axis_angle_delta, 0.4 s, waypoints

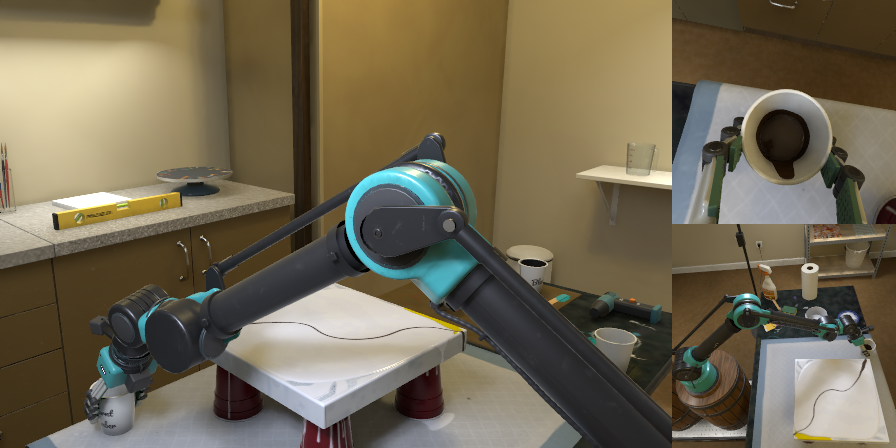R 1129 100 44, 55 -3 -83, -6 -100 0, 67. Camera 210 518 616, 66 -71 -25, -73 -68 0

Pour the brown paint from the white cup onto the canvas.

position: -0.3 0.1 4.6; gripper: 6.4
